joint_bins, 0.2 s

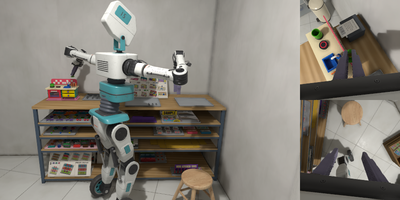R joints 71 72 -51 123 -83 111 -101, 352 -328 240, 0 0 -100, -48 -88 0, 70. L joints 68 131 -79 85 -107 80 82, -2 827 245, -29 44 -85, 84 55 -1, 11. Torso joints 387. Base. Camera -737 -1365 565, 61 75 -26, 78 -62 2

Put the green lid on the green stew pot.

128 128 128 128 128 128 128 140 129 132 120 106 133 124 122 1 128 128 128 128
